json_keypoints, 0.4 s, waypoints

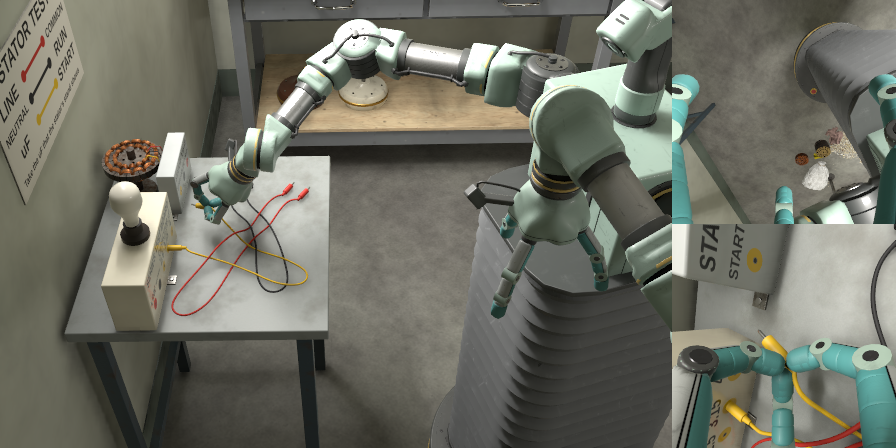R 671 -440 63, 49 -36 -79, -64 47 -61, 5, tips 0 -9 131, 11 5 132, -10 4 132. L 307 230 426, 0 0 -100, 0 -100 0, 142, tips 0 82 147, 71 -41 147, -71 -41 147. Base. Camera 737 810 1160, -20 -70 -69, -96 29 -2
{"right": {"points": [611.9, -397.6, 158.0, 679.1, -446.2, 70.4, 663.3, -434.4, 55.2], "thumb": [0.0, -8.5, 130.6], "index": [10.6, 5.3, 132.1], "middle": [-10.0, 4.5, 132.1]}, "left": {"points": [307.8, 230.1, 545.6, 307.5, 148.9, 425.7, 307.4, 311.0, 425.5], "thumb": [0.0, 82.0, 146.6], "index": [71.1, -41.1, 146.5], "middle": [-71.1, -41.0, 146.5]}, "base": [0.0, 0.0, 0.000]}

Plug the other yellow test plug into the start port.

{"right": {"points": [568.2, -490.1, 148.3, 653.6, -520.2, 69.0, 640.1, -515.3, 55.1], "thumb": [0.0, -7.7, 130.5], "index": [5.1, 2.8, 129.0], "middle": [-4.9, 2.7, 128.8]}, "left": {"points": [306.6, 228.2, 546.1, 306.4, 147.0, 426.3, 306.3, 309.1, 426.0]}, "base": [-0.1, 0.3, 0.000]}
